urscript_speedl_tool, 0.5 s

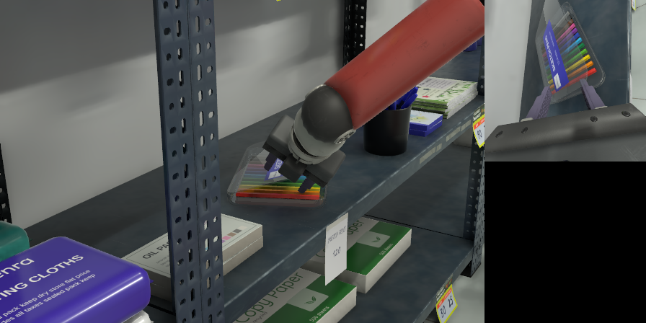R 65 408 1052, -21 66 72, 82 52 -24, 55. Camera 469, -1 34 94, 100 2 0

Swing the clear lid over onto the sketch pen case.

speedl(in_tool([0.051, 0.015, -0.040, -0.08, -0.24, -0.16]), a=5)
rq_move(212)
